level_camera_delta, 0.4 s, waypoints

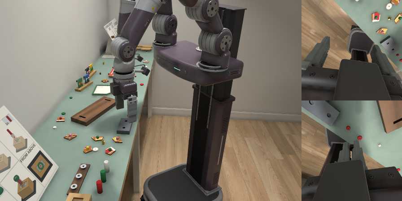R -122 515 1138, 0 100 0, -69 0 72, 10. L -82 441 764, 0 100 0, -49 0 87, 94. Base. Camera 678, 0 46 89, 100 -1 0

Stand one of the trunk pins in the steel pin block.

R501500501500500500497 L501499501500500500500 B547510454
